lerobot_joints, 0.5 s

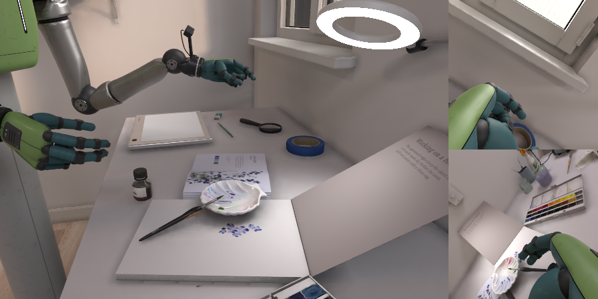R joints -26 9 -1 136 14 -40 83, 428 -165 196, 60 74 -29, 72 -67 -21, 67, tips 15 6 124, 24 88 126, 6 88 125, -10 40 66, -21 39 60. L joints 3 9 8 111 1 -40 80, 609 310 216, 82 -44 -38, -50 -86 -9, 27, tips 15 -18 124, 15 -75 125, 6 -44 74, -10 -40 66, -21 -39 60. Camera 788 -635 385, -24 90 -37, 97 24 -3
{"right_j1.pos": -26.5, "right_j2.pos": 9.5, "right_j3.pos": -0.9, "right_j4.pos": 136.1, "right_j5.pos": 14.3, "right_j6.pos": -40.1, "right_j7.pos": 83.5, "right_grip.pos": 69, "right_thumb_x.pos": 15.0, "right_thumb_y.pos": 6.1, "right_thumb_z.pos": 124.3, "right_index_x.pos": 23.6, "right_index_y.pos": 87.6, "right_index_z.pos": 125.6, "right_middle_x.pos": 5.9, "right_middle_y.pos": 88.0, "right_middle_z.pos": 125.3, "right_ring_x.pos": -10.1, "right_ring_y.pos": 39.7, "right_ring_z.pos": 65.9, "right_little_x.pos": -21.0, "right_little_y.pos": 39.0, "right_little_z.pos": 59.6, "left_j1.pos": 2.9, "left_j2.pos": 8.6, "left_j3.pos": 8.0, "left_j4.pos": 111.0, "left_j5.pos": 0.8, "left_j6.pos": -39.6, "left_j7.pos": 79.7, "left_grip.pos": 28, "left_thumb_x.pos": 15.2, "left_thumb_y.pos": -17.8, "left_thumb_z.pos": 124.4, "left_index_x.pos": 15.1, "left_index_y.pos": -75.2, "left_index_z.pos": 125.3, "left_middle_x.pos": 5.9, "left_middle_y.pos": -43.6, "left_middle_z.pos": 74.2, "left_ring_x.pos": -10.2, "left_ring_y.pos": -40.4, "left_ring_z.pos": 66.2, "left_little_x.pos": -21.4, "left_little_y.pos": -39.0, "left_little_z.pos": 59.7}

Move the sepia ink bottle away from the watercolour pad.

{"right_j1.pos": -30.8, "right_j2.pos": 1.1, "right_j3.pos": -19.2, "right_j4.pos": 129.2, "right_j5.pos": -32.0, "right_j6.pos": -41.4, "right_j7.pos": 98.1, "right_grip.pos": 71, "right_thumb_x.pos": 15.2, "right_thumb_y.pos": 4.8, "right_thumb_z.pos": 124.3, "right_index_x.pos": 23.5, "right_index_y.pos": 88.0, "right_index_z.pos": 125.6, "right_middle_x.pos": 6.0, "right_middle_y.pos": 88.3, "right_middle_z.pos": 125.3, "right_ring_x.pos": -10.2, "right_ring_y.pos": 39.5, "right_ring_z.pos": 65.9, "right_little_x.pos": -21.1, "right_little_y.pos": 38.9, "right_little_z.pos": 59.6, "left_j1.pos": 18.9, "left_j2.pos": 12.4, "left_j3.pos": -5.5, "left_j4.pos": 94.4, "left_j5.pos": -13.4, "left_j6.pos": -57.4, "left_j7.pos": 85.9, "left_grip.pos": 14, "left_thumb_x.pos": 15.0, "left_thumb_y.pos": -24.7, "left_thumb_z.pos": 123.8, "left_index_x.pos": 15.6, "left_index_y.pos": -68.9, "left_index_z.pos": 124.3, "left_middle_x.pos": 6.5, "left_middle_y.pos": -43.5, "left_middle_z.pos": 73.7, "left_ring_x.pos": -10.2, "left_ring_y.pos": -40.5, "left_ring_z.pos": 65.5, "left_little_x.pos": -20.7, "left_little_y.pos": -38.7, "left_little_z.pos": 59.4}
